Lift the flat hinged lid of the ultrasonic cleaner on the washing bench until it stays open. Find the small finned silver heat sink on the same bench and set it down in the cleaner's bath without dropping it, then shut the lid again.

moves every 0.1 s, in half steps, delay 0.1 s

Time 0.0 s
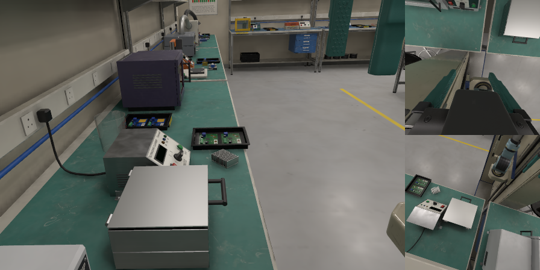C524 R536512318500600499501501600080e622462341

hold
R497500506500502502500
R490500517498506502500
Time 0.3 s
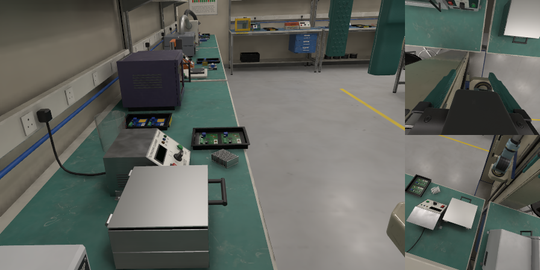C524 R536512318500600500501500600080e622462341

R481502534498514504500
R470508549497520508500
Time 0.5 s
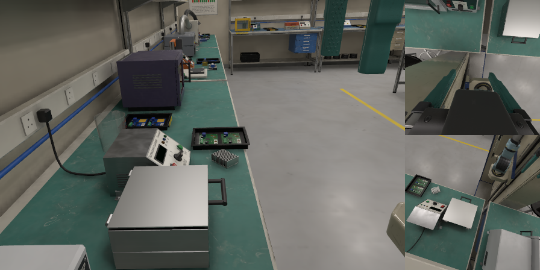C524 R535512321499600499504501600080e622462341

R466516563495526511500
R465524574495530513500
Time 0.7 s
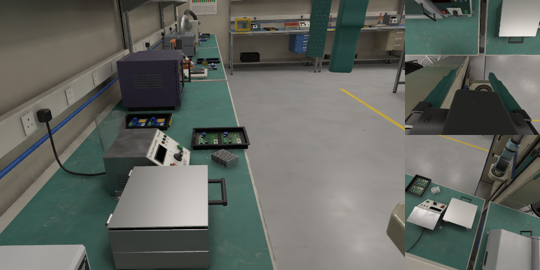C524 R531514327495600498513503599080e622462340

R465532578493532513500
R469540577493532513500
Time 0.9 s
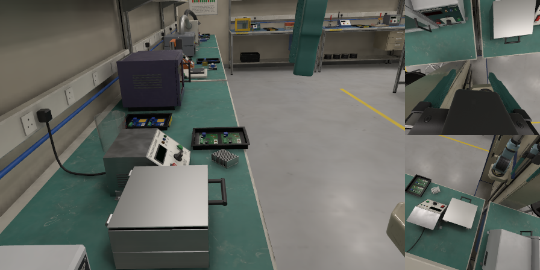C524 R527517335491599496524506597080e622463340

R473546575493534513500
R479550572491534511500
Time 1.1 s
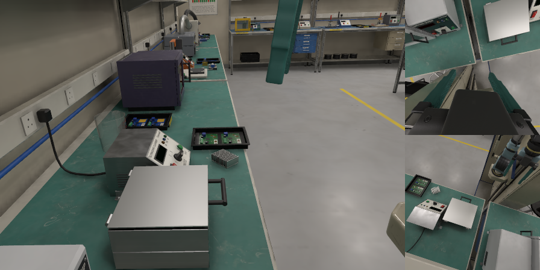C524 R524521343486599495535510593080e622463340

R481554572491532511500
R484556570491532511500
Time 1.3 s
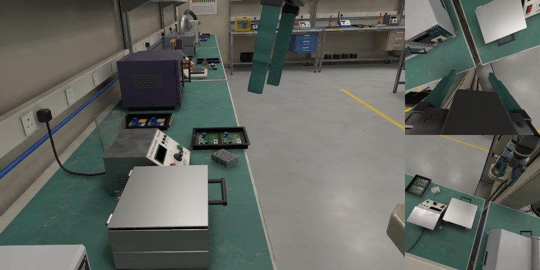C524 R521527351481598493546515587080e622462340

R488560567489532511500
R490562565489530511495
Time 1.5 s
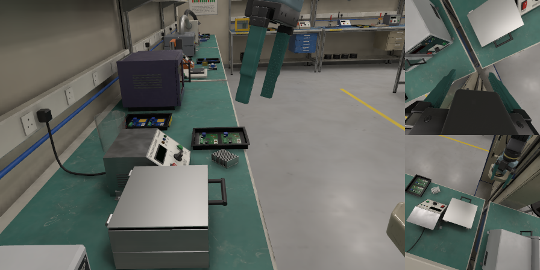C524 R520533358476597492556520580080e621462340

R492564563489530511500
R494564561487532511484
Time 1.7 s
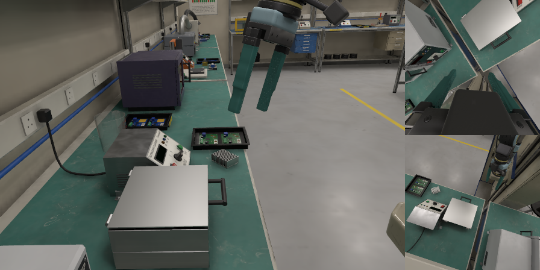C524 R518540365472595490563526573075e619462340

R495568559485532511500
R497570558485530509482
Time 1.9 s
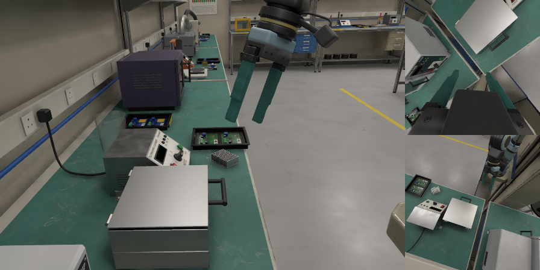C524 R518548372467594489571533563063e617462341

R499570556485530509500
R501570556485530509483
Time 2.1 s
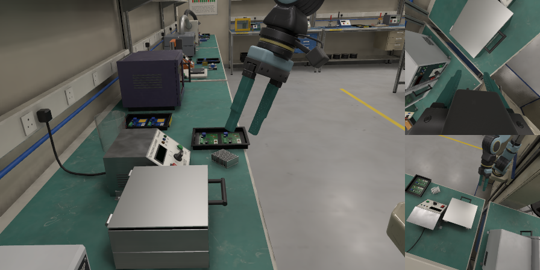C524 R517555378462592487576539553049e613461343

R503570554483530510500
R503572552483530510493
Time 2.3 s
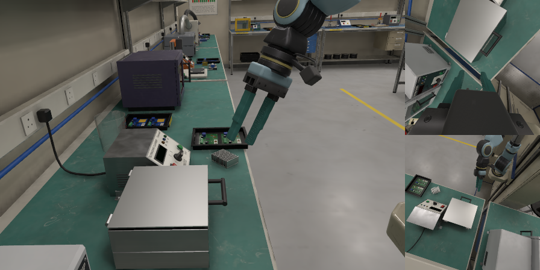C524 R517563384457589486580544541036e608461346

R505572550483528508500
R507574550481528508500
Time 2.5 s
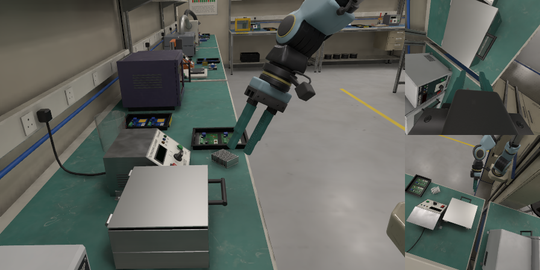C524 R517571389453587485582550529032e602461350

R508570545481526508500
R508562541483524508500
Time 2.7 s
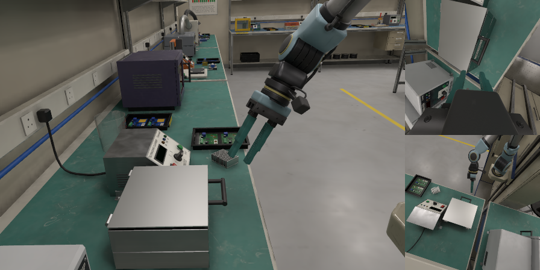C524 R518579395449584483583553516032e594462355

R505548530486518505500
R504534522490514503500
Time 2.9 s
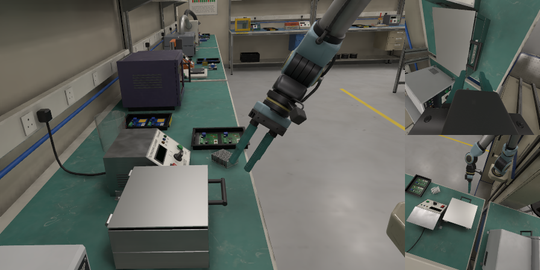C524 R519586399445582482582556506032e587464361

R501520512
R498510502
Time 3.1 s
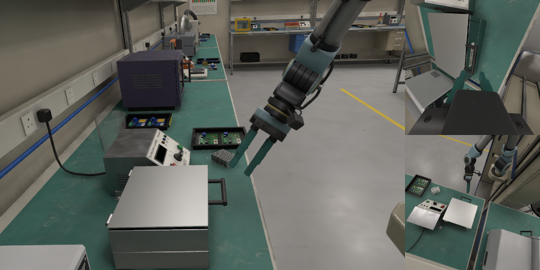C524 R519589401444581482582557501032e582465365

hold
hold
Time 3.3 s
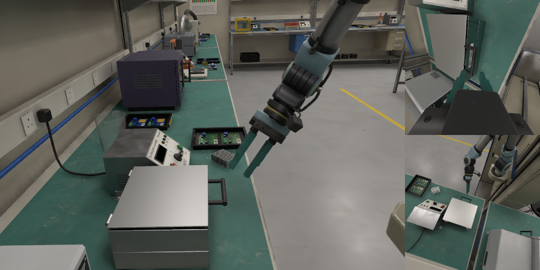C524 R519590401444581482582557501032e581466366

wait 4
R502498500
hold
hold
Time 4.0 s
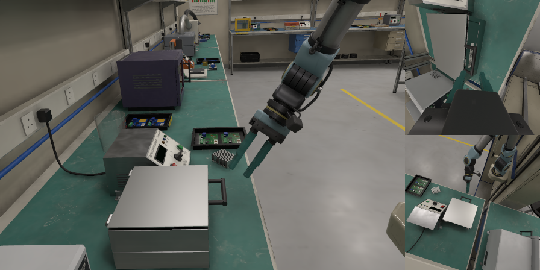C524 R519590401444581482582557501032e581466366

R498500500
R494510503
R487522507498502500500
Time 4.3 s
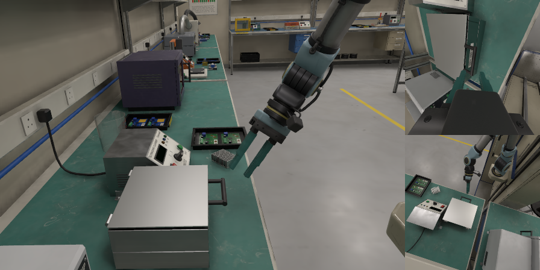C524 R519590401444581482582557501032e581466366

R476538506
R468550503500502502500
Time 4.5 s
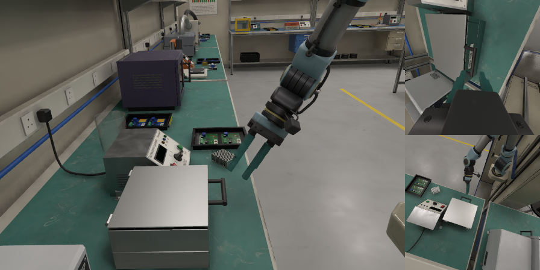C524 R517592402444581482582557500032e578467368

R468550497
R473540494
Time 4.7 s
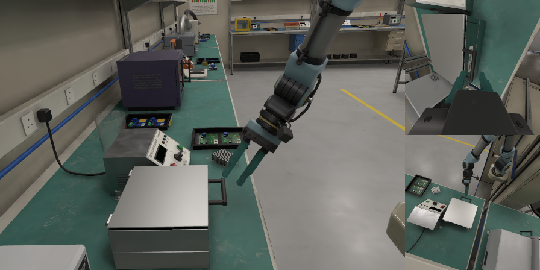C524 R514598402444581482582557500032e573470372

R479528494
R484522496
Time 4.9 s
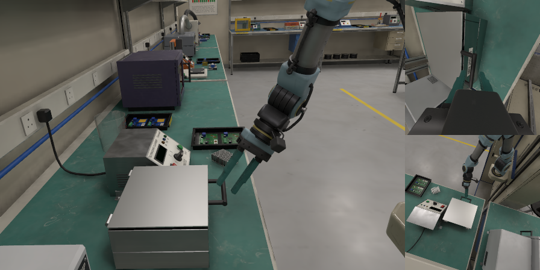C524 R511602401443581483582557500032e568472375

R492512497
R498502498
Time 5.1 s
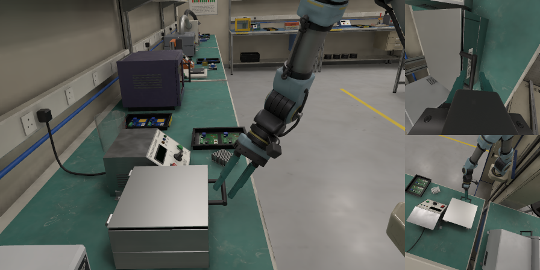C524 R509605401443581483582557500032e565474376

hold
R500500500500500500468
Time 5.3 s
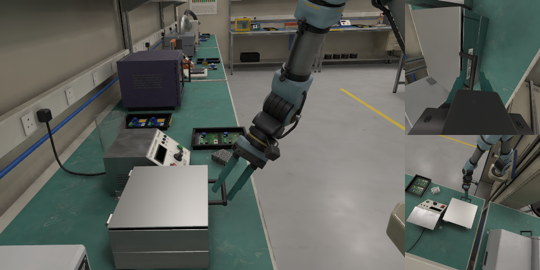C524 R508605401443580483582558500032e565474376

hold
hold
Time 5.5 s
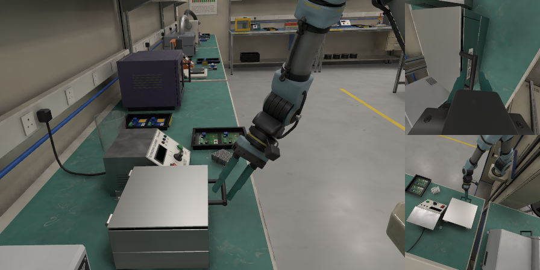C524 R508605401443580483582558500026e565474376

hold
R502498500
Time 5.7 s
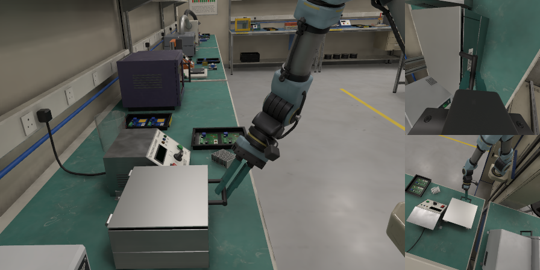C524 R508606401443580483582558500012e565474376

hold
R502496500
R500484500
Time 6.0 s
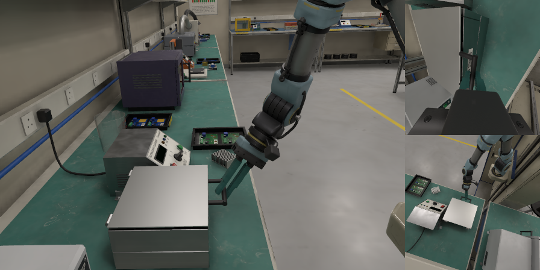C524 R508606401443580483582558499012e565474376

R500466500
R496442500
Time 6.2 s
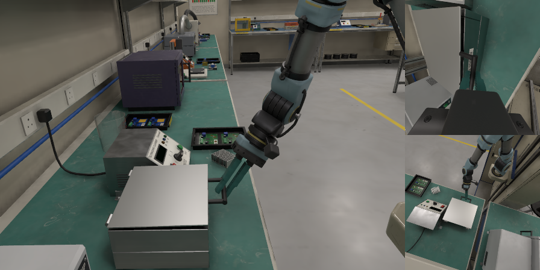C524 R508604401444581483582557499012e565474376

R490422499
R480406500
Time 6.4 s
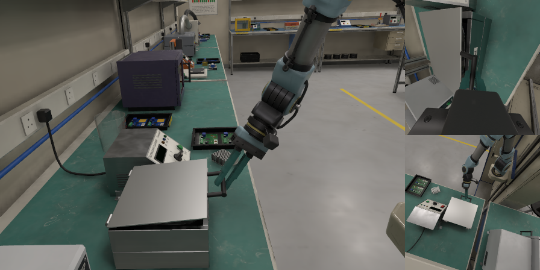C524 R508597401444581483583556499012e569471372

R470402501
R460402502
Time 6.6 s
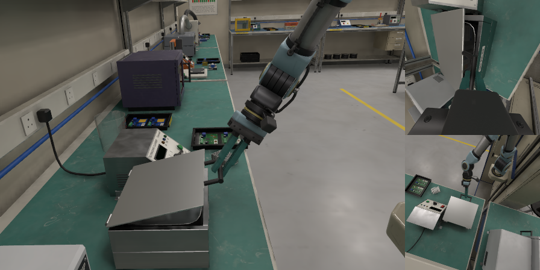C524 R506587401445582483583556499012e575468367

R452404501
R444410501
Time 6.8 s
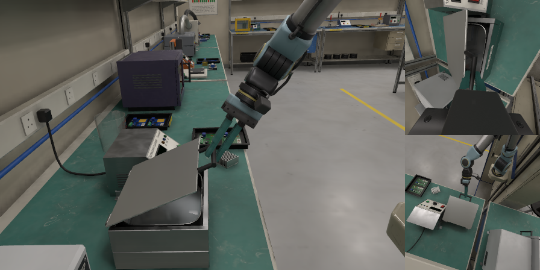C524 R502577401444581483583556499012e580465363

R438416502
R428420503502498504500
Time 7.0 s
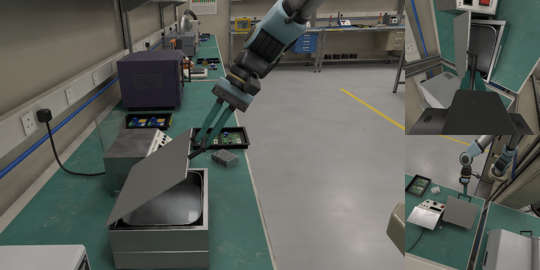C524 R496568401445581483583556499011e583464360

R422426501
R416436502
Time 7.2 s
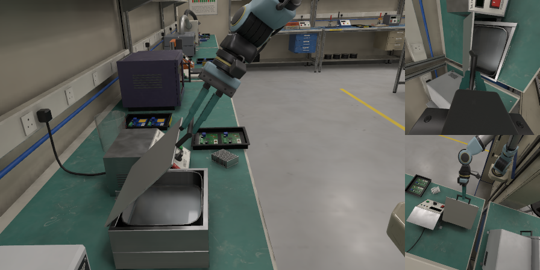C524 R489560401445582483583556499012e582464359

R412442502
R408450503500498502500
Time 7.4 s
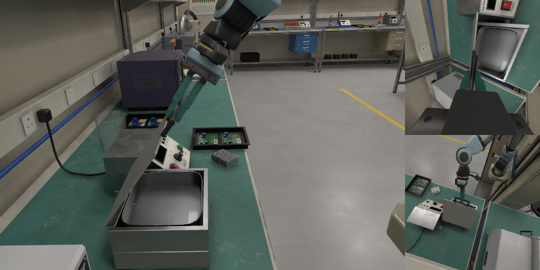C524 R480553401444581483583556499011e580465359

R404458503e438522506
R400466503
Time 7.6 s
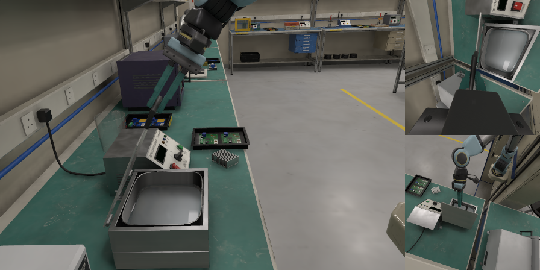C524 R470548401445582483583556499012e575466360

R402474503
R414484502
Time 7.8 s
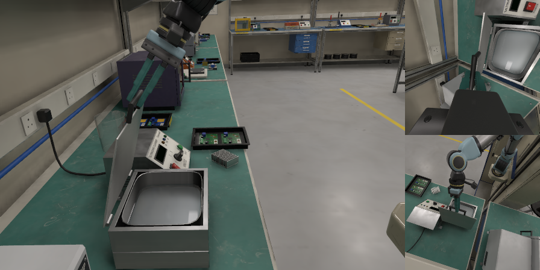C524 R460545401445582483583556499012e567469360

R430492503
R448496503
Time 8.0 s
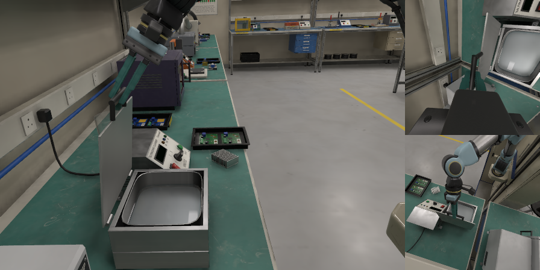C524 R452543401445582483583556499012e561472362

R462498502
R478498502
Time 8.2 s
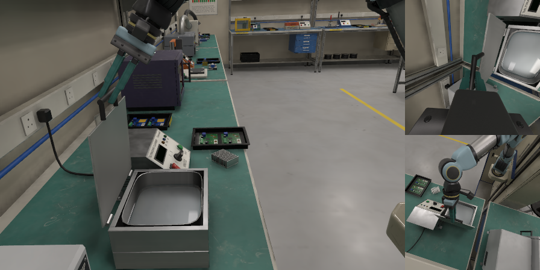C524 R447543401445582483583556499012e556475363

hold
hold
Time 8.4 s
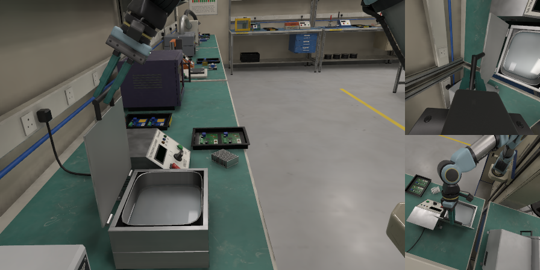C524 R445543401445582483583556499012e554476363

hold
R498502502500498504520
hold
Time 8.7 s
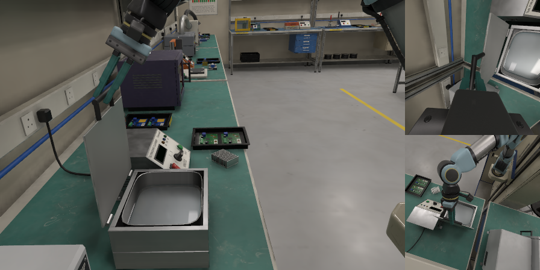C524 R445543401445581483583556499012e554476363

R500502500500500502500
hold
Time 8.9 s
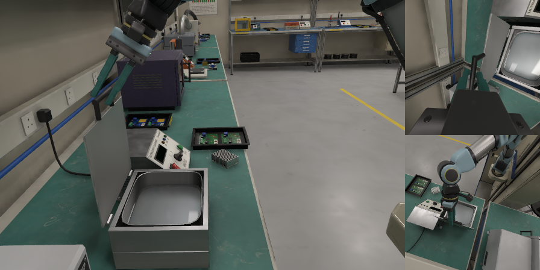C524 R445543401444581483582557500026e554476363

hold
hold
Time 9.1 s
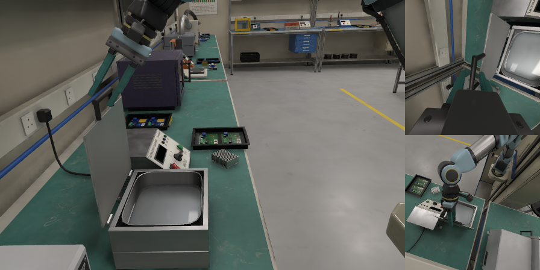C524 R445543401443581483582557499032e555476363

R506492501
R513480505
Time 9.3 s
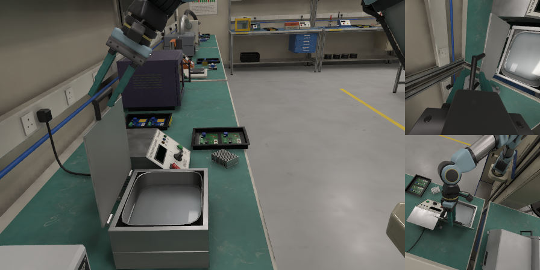C524 R445543401443581483582557499032e555476363

R527466508
R541452510502498498500
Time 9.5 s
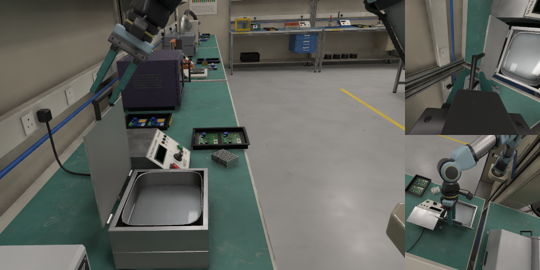C524 R446541402443581483582557500032e556475363

R557452511506494495500
R571468509507492493500
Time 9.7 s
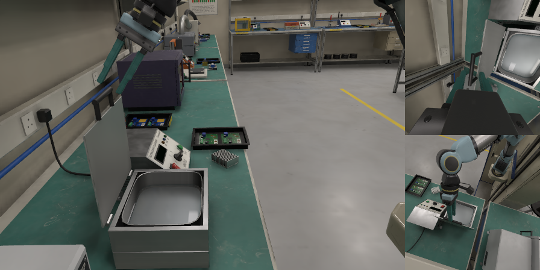C524 R451536403444581483582557501032e559473363

R576494517507490491500
R571520533509490489500
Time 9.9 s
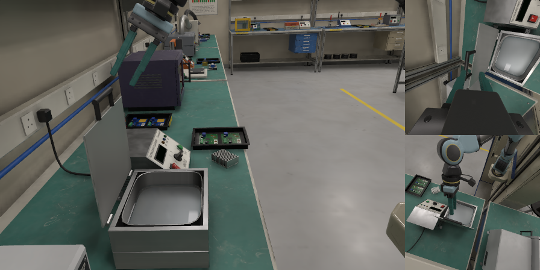C524 R459533404447583484584555506032e564471362

R565542554511488489500
R559552567511488489500
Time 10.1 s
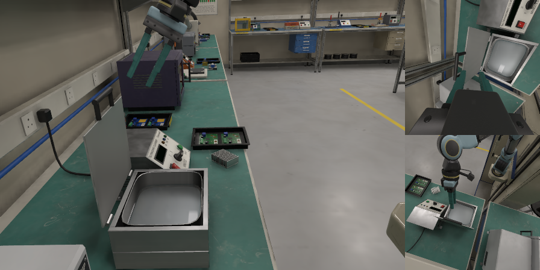C524 R467536408451586485585551511032e567469362

R553558575511488487508
R549560578509486487500
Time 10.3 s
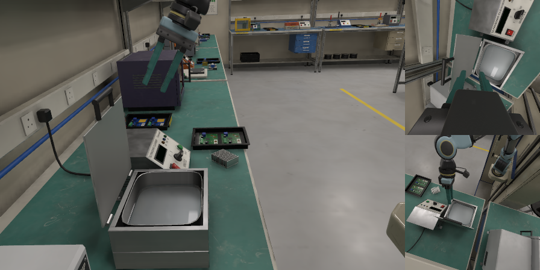C524 R473543416455588487587547517032e567470364

R549558578509486487519
R547558578511486487500
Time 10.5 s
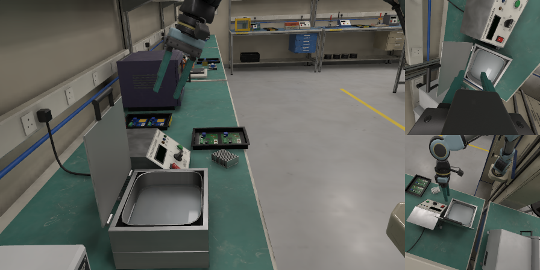C524 R478549425460591487588542523044e565472368

R547558578511486489514e471524535
R547560578509488489500
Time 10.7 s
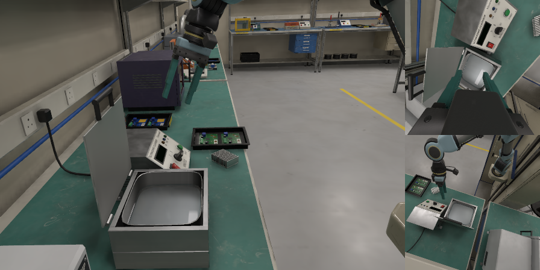C524 R483556433464593489588537529055e562474372

R547560578509488487513
R547558578509486487500
